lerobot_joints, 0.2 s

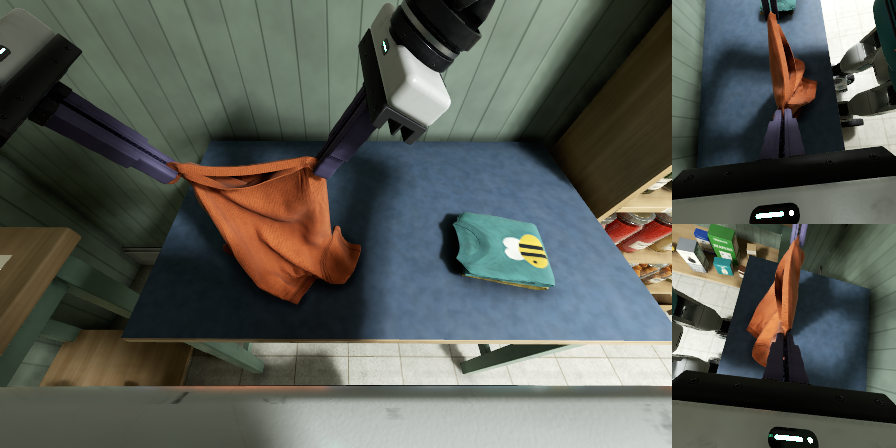R joints 113 35 -94 110 -64 61 -21, 408 15 246, 6 52 -85, 100 4 9, 3. L joints 115 74 -95 114 -57 79 -47, 400 224 246, 10 -51 -86, -100 -4 -9, 3. Torso joints 322. Base. Head 0 54. Camera 143 0 481, 58 0 -81, 0 -100 0
{"right_j1.pos": 113.1, "right_j2.pos": 34.8, "right_j3.pos": -94.5, "right_j4.pos": 109.6, "right_j5.pos": -63.6, "right_j6.pos": 61.2, "right_j7.pos": -20.9, "right_grip.pos": 3, "left_j1.pos": 114.9, "left_j2.pos": 73.9, "left_j3.pos": -95.1, "left_j4.pos": 114.2, "left_j5.pos": -57.1, "left_j6.pos": 79.2, "left_j7.pos": -46.6, "left_grip.pos": 3, "t1.pos": 321.8, "forward.pos": 0.0, "left.pos": 0.0, "turn_left.pos": 0.0, "pan.pos": -0.1, "tilt.pos": 54.4}

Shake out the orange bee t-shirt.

{"right_j1.pos": 112.5, "right_j2.pos": 34.6, "right_j3.pos": -94.4, "right_j4.pos": 108.2, "right_j5.pos": -63.5, "right_j6.pos": 61.6, "right_j7.pos": -22.2, "right_grip.pos": 1, "left_j1.pos": 114.4, "left_j2.pos": 73.0, "left_j3.pos": -95.1, "left_j4.pos": 113.1, "left_j5.pos": -57.4, "left_j6.pos": 78.8, "left_j7.pos": -47.0, "left_grip.pos": 0, "t1.pos": 321.8, "forward.pos": 0.0, "left.pos": 0.0, "turn_left.pos": 0.0, "pan.pos": -0.1, "tilt.pos": 54.4}
